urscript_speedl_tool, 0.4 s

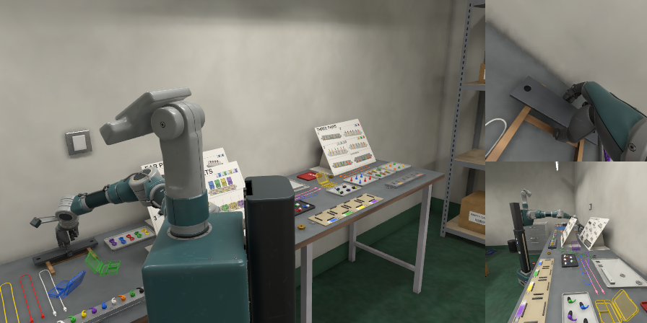R -683 646 1179, 0 100 0, -63 0 78, 65, tips 15 7 124, 24 87 125, 6 87 126, -10 40 66, -21 39 59. Base. Camera 668, -1 27 96, 100 5 0

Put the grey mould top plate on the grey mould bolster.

speedl(in_tool([0.000, 0.000, 0.000, 0.00, 0.00, 0.00]), a=5)
rq_move(111)
set_thumb([0.000, 0.016, 0.000])
set_index([0.001, -0.011, 0.000])
set_middle([-0.001, -0.011, 0.000])
set_ring([0.000, 0.000, 0.000])
set_little([0.000, 0.000, 0.000])
set_base([0.000, 0.000, 0.000])
